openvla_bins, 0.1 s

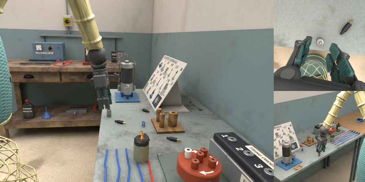R -153 60 906, 11 95 28, -3 28 -96, 48. Base. Camera 392, 3 -96 -29

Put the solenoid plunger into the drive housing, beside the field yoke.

127 134 130 128 128 128 109 128 128 128
